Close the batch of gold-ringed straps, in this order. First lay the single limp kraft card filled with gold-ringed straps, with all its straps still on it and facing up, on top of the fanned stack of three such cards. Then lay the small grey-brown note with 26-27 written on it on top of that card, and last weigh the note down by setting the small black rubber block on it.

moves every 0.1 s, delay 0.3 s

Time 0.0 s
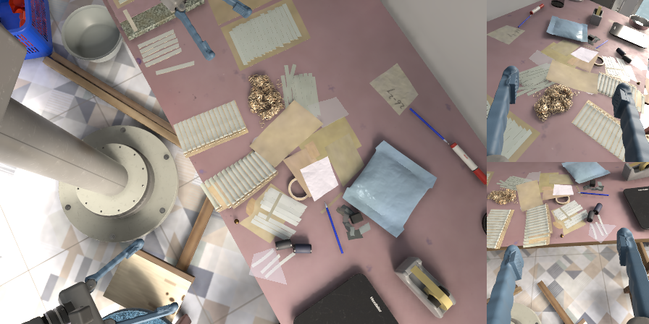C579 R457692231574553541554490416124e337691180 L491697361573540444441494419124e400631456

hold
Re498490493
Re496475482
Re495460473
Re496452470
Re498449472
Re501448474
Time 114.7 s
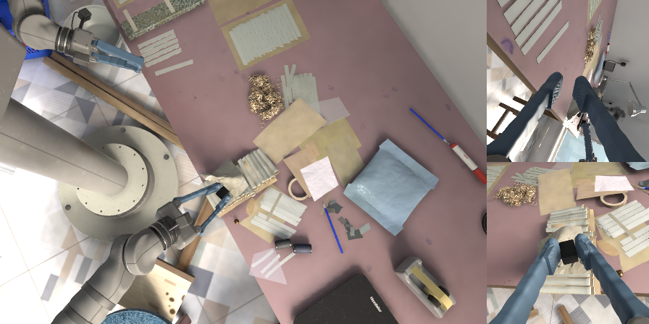C579 R486733276567549556564500423020e390679179 L430736361590541484540409493015e349674444

R503517502
R502513500
R500509500
R500508500
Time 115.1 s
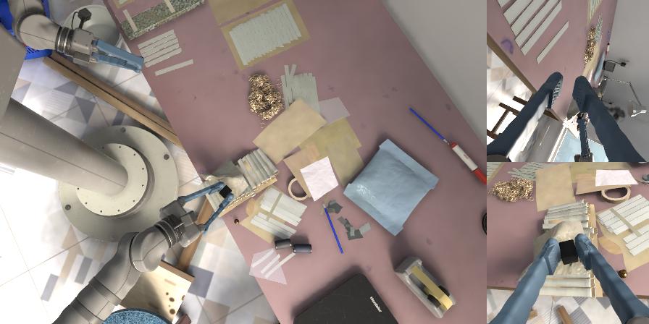C579 R488740277567548556564500423020e391683182 L430736361590541485540409493015e349674444

hold
R500502500500500500511
hold
R500500500
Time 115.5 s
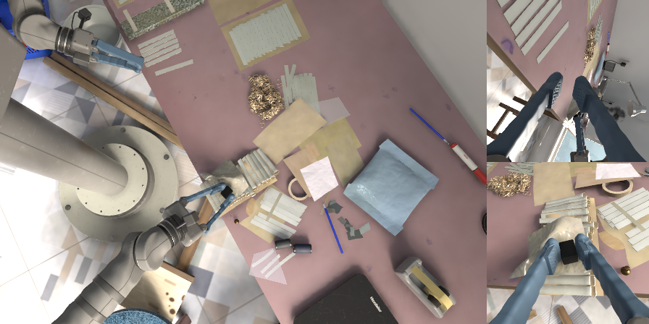C579 R488744277567549556564500423020e391684183 L430736361590541485540409493015e349674444

hold
hold
hold
hold
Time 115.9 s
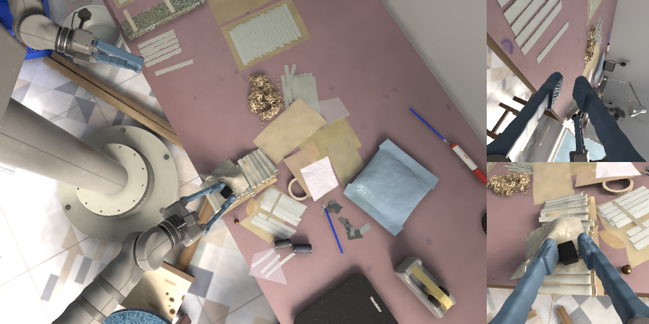C579 R488744277567548556564500423031e391684183 L430736361590541485540409493015e349674444

hold
hold
hold
R499491500
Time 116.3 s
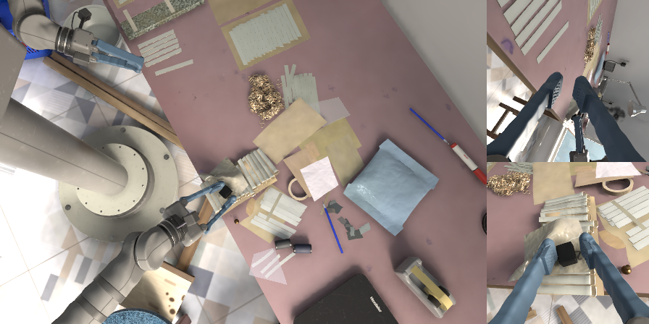C579 R488744277567549556564500423031e391684183 L430736361590541484540409493015e349674444

R498482498500501500509e498493493
R493471494499503501500e493490489
R488467489498506503500
R486469487498508503500
R487474488498508503500
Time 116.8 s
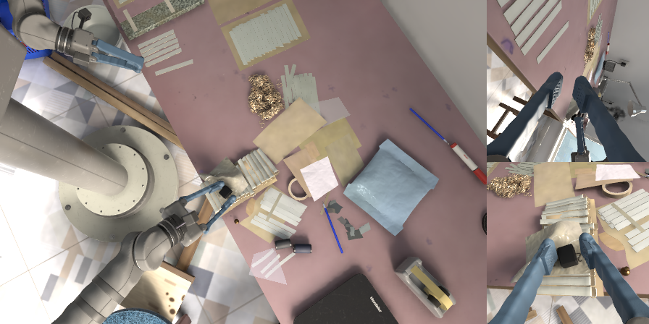C579 R488740277567549556564500423031e390682181 L430736361590541484540409493015e349674444

R491484492
hold
hold
hold
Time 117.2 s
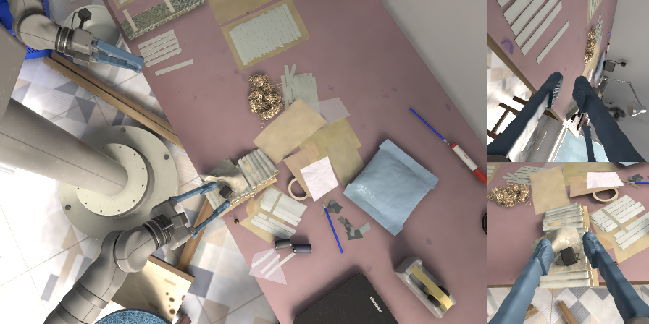C579 R483729273570552548557500418040e386679177 L430736361590541484540409493015e349674444

hold
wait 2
R514500499502504501520
R529499498504508503500
R546499497507512504500
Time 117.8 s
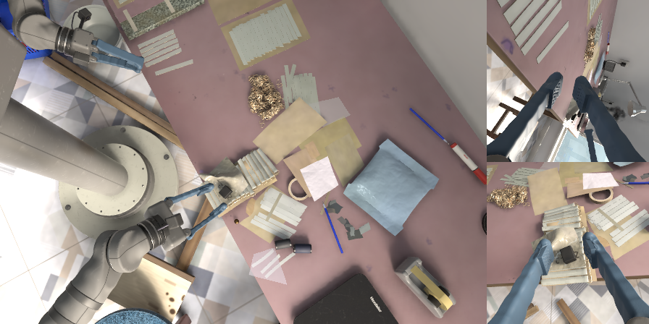C579 R482728272570553548556500417040e386679177 L430736361590541484540409493015e349674444

R556499495509515504500
R562500494510517504500
R564501494510518504500e530516534
R565504495510518504500e531516538
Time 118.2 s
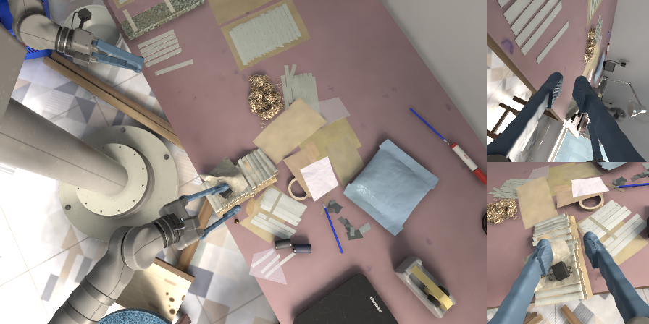C579 R499728271575552541543510410060e393681182 L430736361590541485540409493015e349674444

R564507495510517504500e532514541
R564510495509517504500
R563512494509516504500
R563514495509516504500
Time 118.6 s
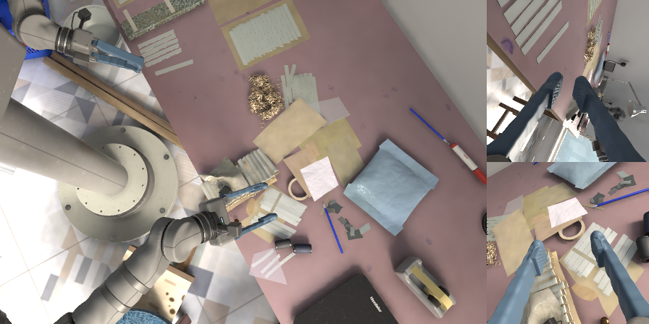C579 R519729270579552533525522406060e404686195 L430736361590541485540409493015e349674444

R562517494509516504500
R561519495508515504500
R558520496507514503500
R549518497506512503500
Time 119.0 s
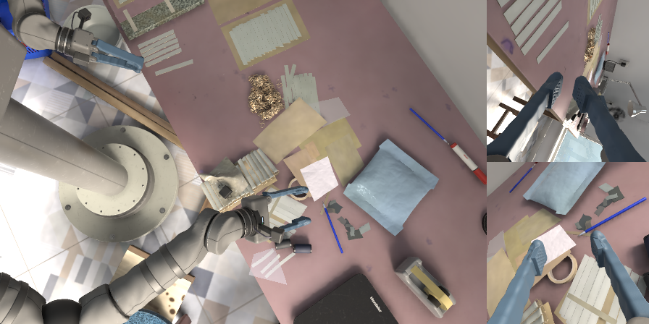C579 R542734268581553524506534406060e417686211 L430736361590541485540409493015e349674444

R537514497504509502500
R522507497502506501500
R511502497
hold
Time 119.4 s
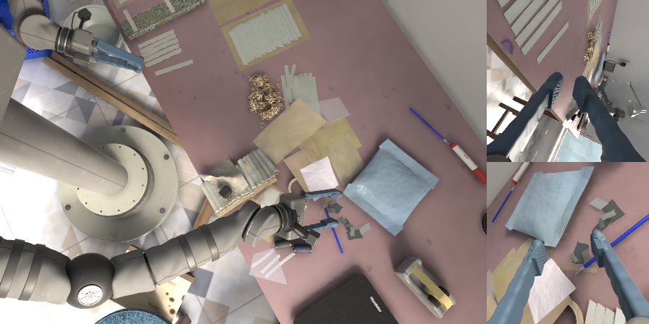C579 R560741267582555517491542410060e430680233 L430736361590541485540409493015e349674444

hold
hold
R500506500
R501511500
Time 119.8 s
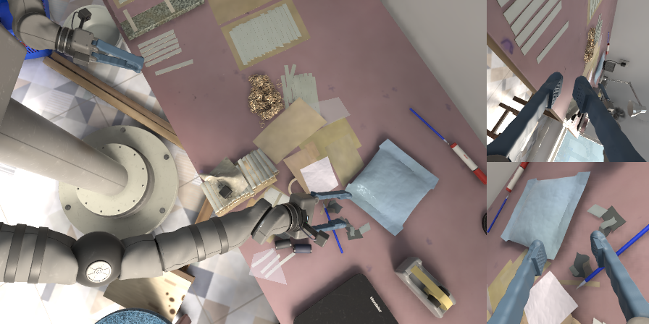C579 R562741267582555515488542410060e432678238 L430736361590541485540409493015e349674444

R501512500
R501508500500500499500
R501505500500500498500
R501502503501500496500
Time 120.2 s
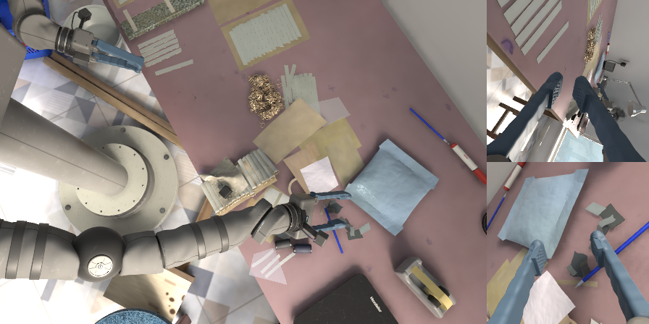C579 R563744267582555515488542410060e433677242 L430736361590541485540409493015e349674444

R501501504501500496500
R501501505501499496500
R502501506501499496500
R502501506502499495500
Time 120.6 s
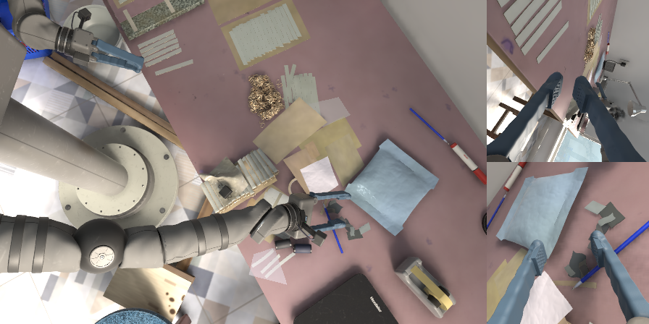C579 R563745267584552515489543410060e432678244 L430736361590541484540409493015e349674444

R502500507502499495500
R501501507502499495500
R501503508502499495500e501498517 L501500500
R501501506502499495500e502495521
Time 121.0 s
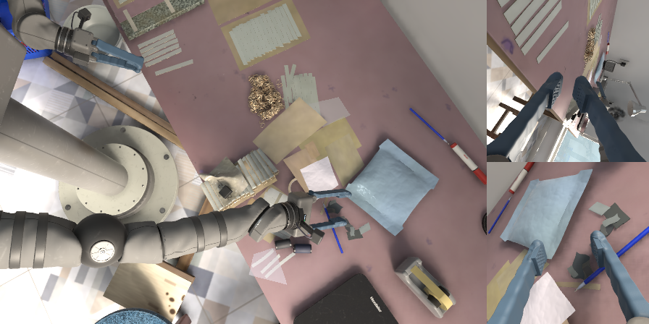C579 R563745268587548515492544410060e432678247 L429736361590541485540409493015e349674444

R501500505e502496516
R499503506502498499500
R495505509502497503500
R495494502502499504500
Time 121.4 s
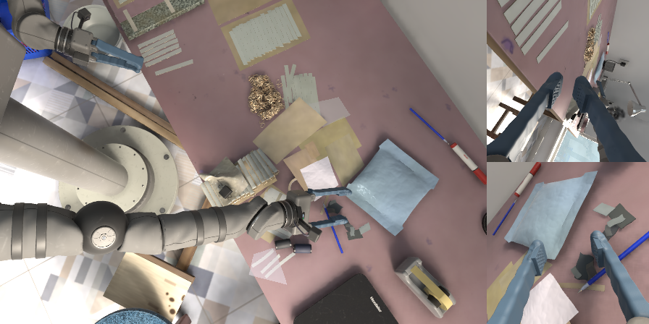C579 R564745270588544515493544410060e433677254 L430736361590541485540409493015e349674444

R491483492501501505500e483524443
R488473480500503506500e480522443
R488470474499503506500
R487478480499502506500 L500500500
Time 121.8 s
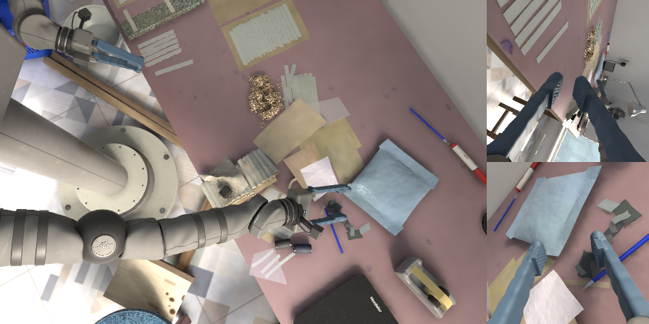C579 R562744271586548517492544411060e431680244 L430736361590541484540409493015e349674444

R490488488
hold
hold
hold
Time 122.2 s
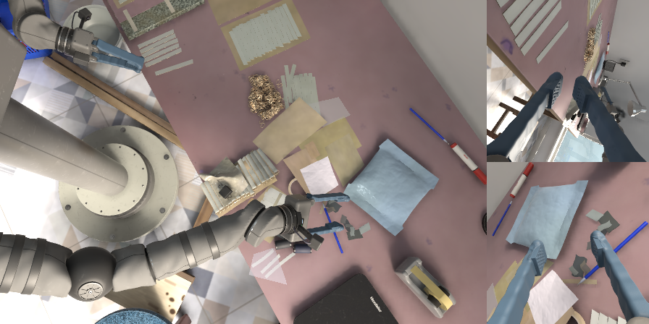C579 R558735263583554513486542410060e426684229 L430736361590541484540409493015e349674444

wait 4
R501500501
hold
hold
hold
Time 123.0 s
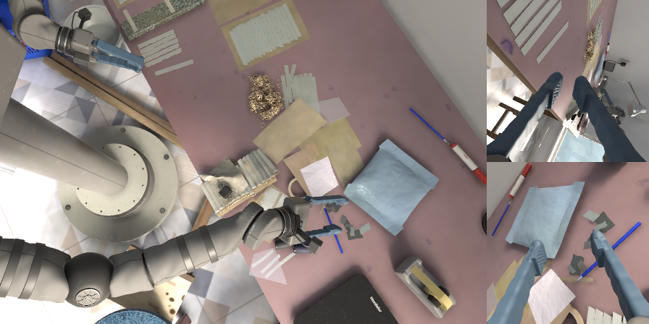C579 R558735263583554513486542410060e426684229 L430736361590541484540409493015e349674444

R490493496499500502520 L511497492503503499500
R479486492497500504500 L523493483506506499500e517515497
R466478486496499506500 L536488473509509499500e528524495
R457475483495499508540 L544485468511511499500e536529492
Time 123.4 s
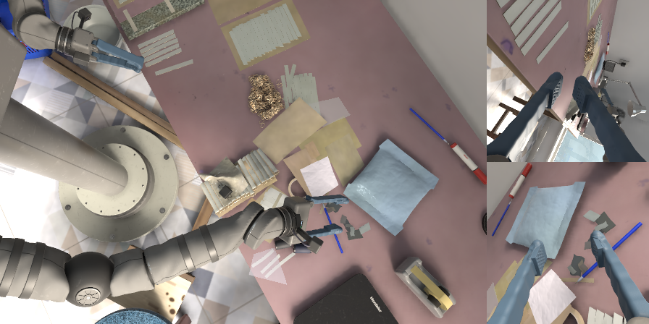C579 R557734263583555513486542410060e426684228 L430735361590541484540409492015e349675444

R450475479494499509540 L549483464512513499500
R447477477494499510528 L551482462513514499500
R445482475494499510500 L551482462513514498500
R444486473494499510500 L551483462513514498500
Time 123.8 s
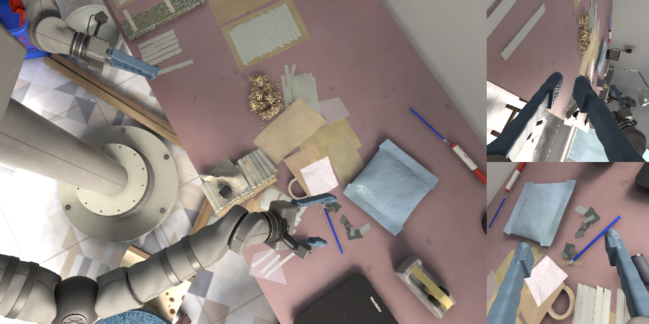C579 R544726257578562510484535408120e418686213 L445731350588542479537410476015e360685441

R444490472494499510500 L551485462512513499500
R444493471494499510500 L552487462512513499500
R444496471494499510500 L551490462512513499500e564516474
R443496470494499510500 L552492462513513499500
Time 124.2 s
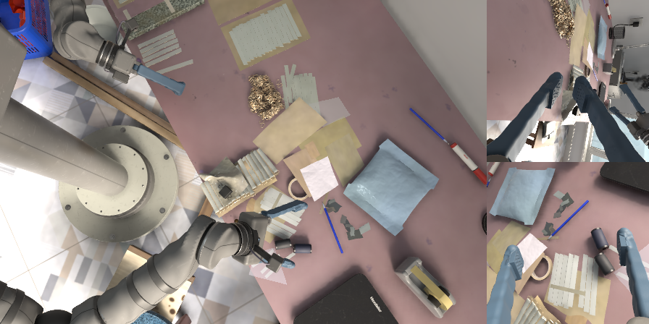C579 R524720248570571505481526405124e409685199 L464725337585544471530415457015e379696434

R443496471494499510500 L552494461512513499500
R443496470494499510500 L553496461512513499540
R444496471494499511500 L552498462511512499540
R444496470494500511500 L553501462511512499540
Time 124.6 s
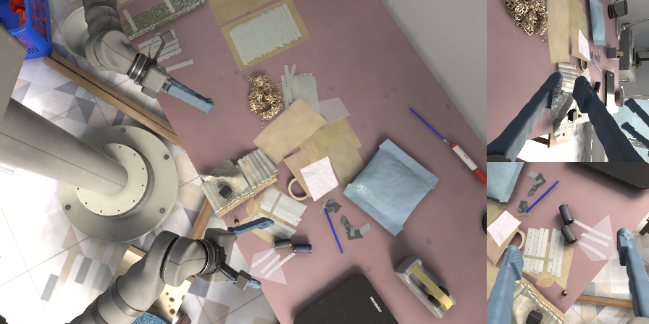C579 R505718237562578500480517404124e399681186 L482722324581548466520423440015e401701424

R444496471494500510500e470482474 L552504462510511499540
R446496472494500510500 L552506462510511499540
R454497476495499509500 L552508462510511499529
R465497481496499507500 L552511463510511499500
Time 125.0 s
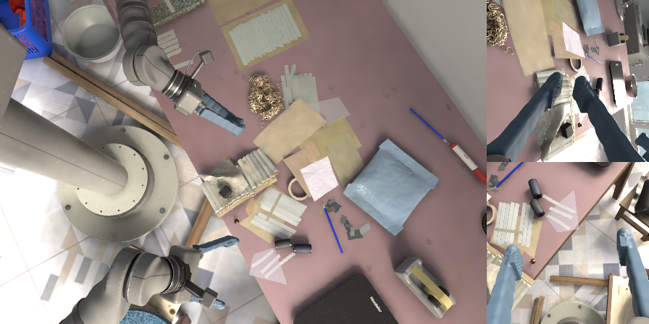C579 R485716227553584495479507403124e389674176 L501722310576552461510432428031e421700412

R479499489 L552514463510510499500
L551516464509509499500
L551518464509509499500
R500500499 L550520464508509499500
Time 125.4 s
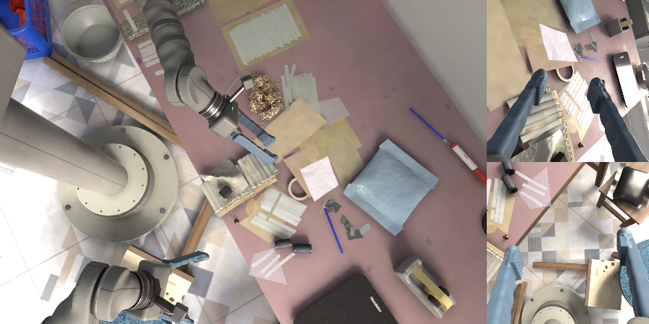C579 R471715220547588491480500402124e381669169 L520726297571556458499441419060e437695399

L550522464508509499500
L549523465508509499500
L548523466508508499500
L546522467508508499500
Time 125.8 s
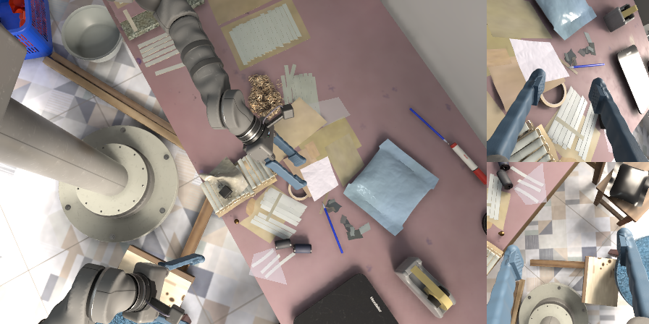C579 R471715219546588490479500402124e380669169 L538732284567560457489450414060e449688382

L539518472507507499500
L531514478505505499500
L519509488503503499500
hold
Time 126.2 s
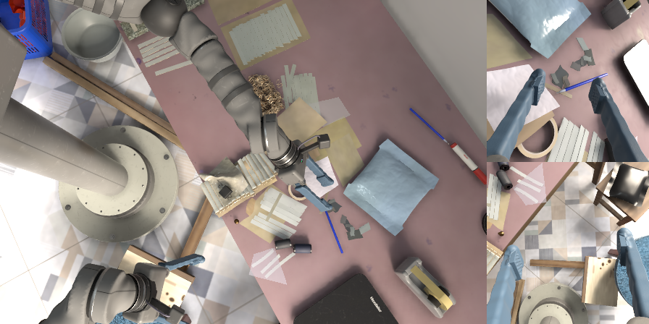C579 R471715219546588490479500402124e380669169 L555739272563564456479459411060e457678359

L502503499501500500500
L500502500
hold
hold
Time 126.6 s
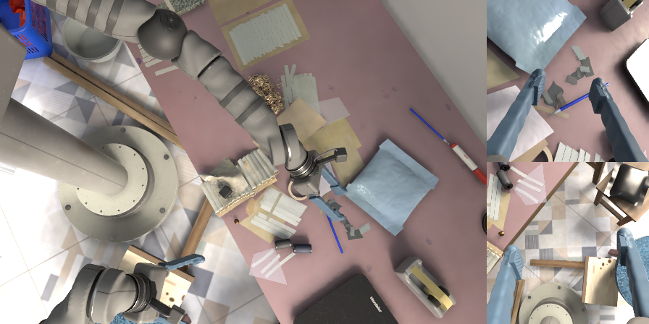C579 R471715220546588490480500402124e380669169 L560741269563564456476461411060e457674348

hold
hold
hold
R499500500
hold
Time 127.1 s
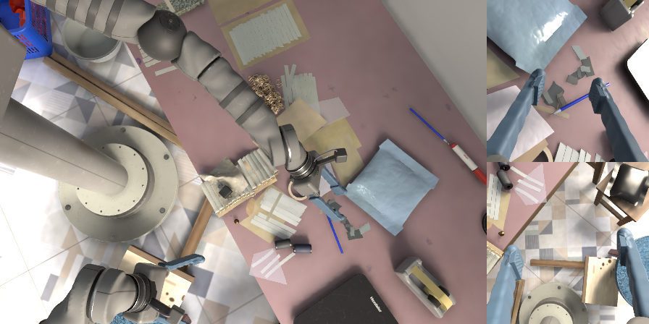C579 R471715219546588490480500402124e380669169 L560742269563564456477462411060e457674348

L500500500
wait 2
L497505498501500501500
L494510496
L493512496
L496511498
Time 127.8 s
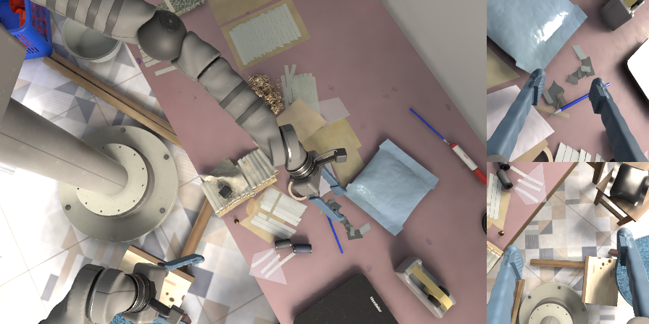C579 R471715219546588490480500402124e380669169 L560742269562565456477462411060e457674347

L501507496
L504503494499500499500
L506501492498500498500
L506501493497500497500
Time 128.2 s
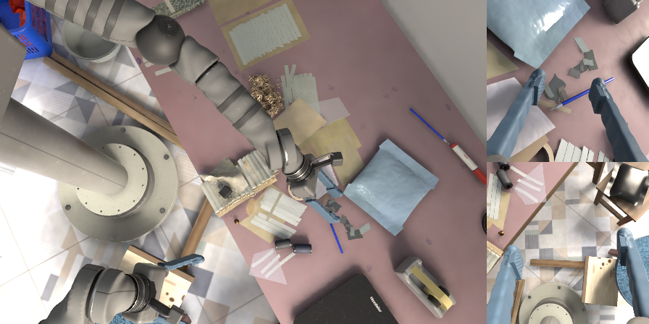C579 R471715219546588490480500402124e380669169 L558745268562565457477462410060e456675345

L504501493497500497500
L503501493497500496500
L502501493497500496500
L502501493497501496500
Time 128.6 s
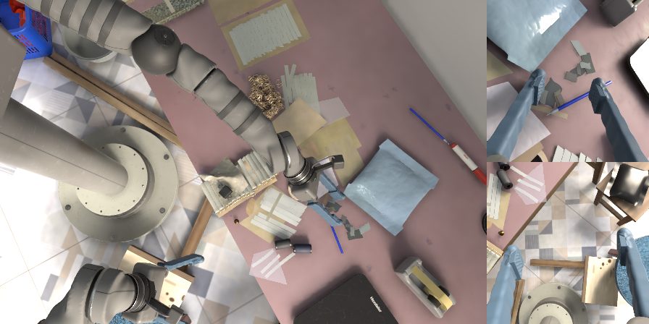C579 R471715219546588490480500402124e380669169 L560745265564563456476461411060e455674339

L501501494
hold
hold
hold
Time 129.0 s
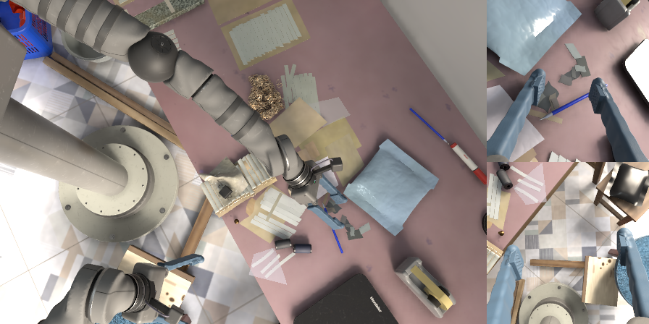C579 R470715219546588490480500402124e380669169 L561745263566560454475460412060e453674335

hold
L498497498499500501500
L496493498500500502500
L493493495
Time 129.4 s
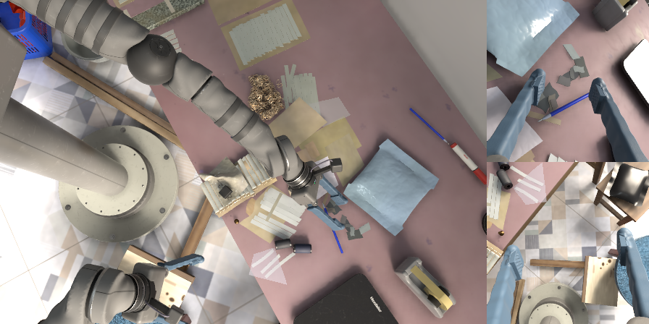C579 R471715219546588490480500402124e380669169 L561745263566559454475460412060e453674334

L491495494
R500500499 L491501494
L495503497
L498504499
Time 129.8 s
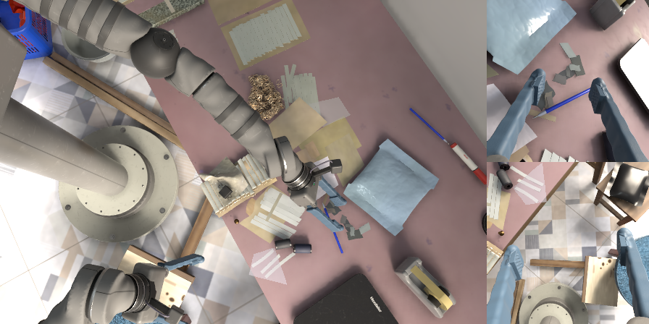C579 R471715219546588490480500402124e380669169 L559743261565561454475460412060e454675339

hold
hold
hold
L501499498500500499500
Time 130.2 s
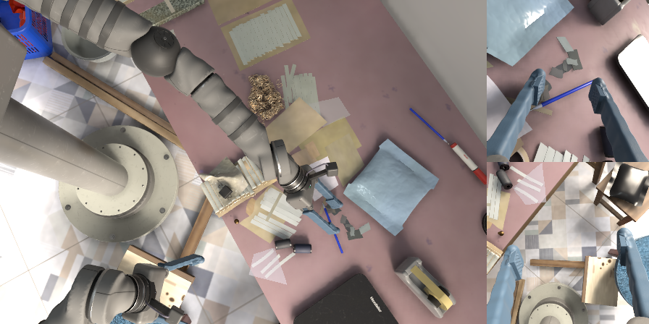C579 R471715219546588490480500402124e380668169 L557744260565560454475460412060e454676340

L502499496
L503499494499500498500
L503499494
L502500495499500499500
L501499498
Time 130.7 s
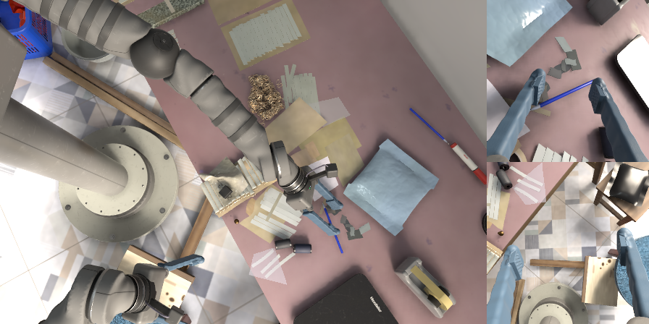C579 R471715219546588490480500402124e380668169 L558744259566559454475460412060e453675337

L500495503500500501500
L499490509502500502500
L497486517503500503500
L495485524503500504500
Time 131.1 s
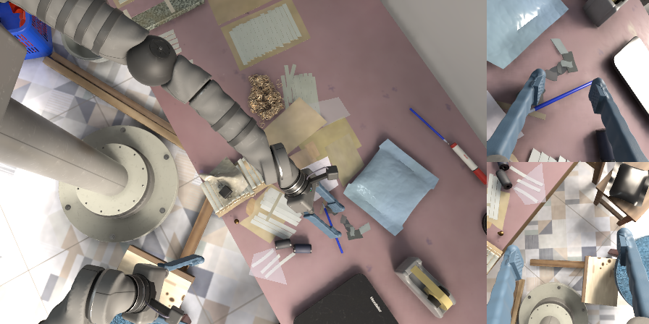C579 R471715219546588490480500402124e380668169 L558744258566559454475459412060e453675335

L494487527502500504500
L495490524502501503500
L496494515501501502500
hold
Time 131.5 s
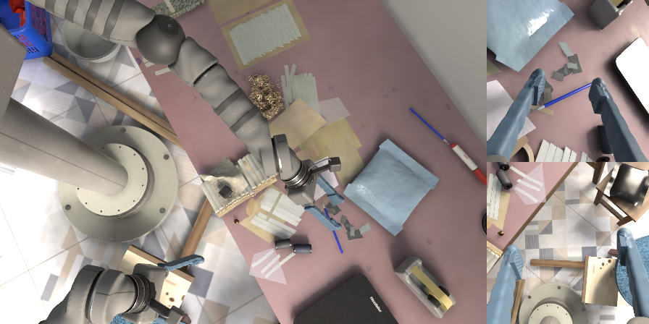C579 R471715219546588491480500402124e380668169 L557739266564563456477461411060e457676350

hold
hold
L505505490498500498500
L508511480496500495500
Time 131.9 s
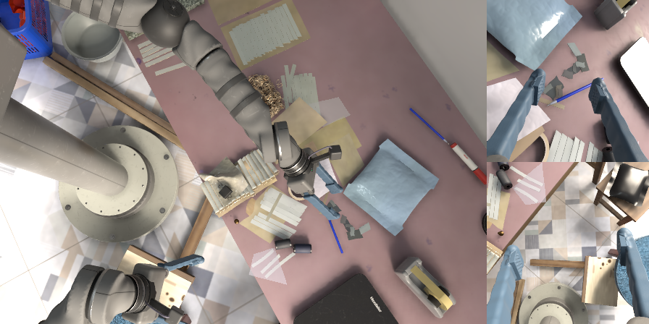C579 R471715219546588490480500402124e380668169 L556737269563564456476462411060e458676356

L509515473495500493500
L508515475496500493500
L505513483
L503509492
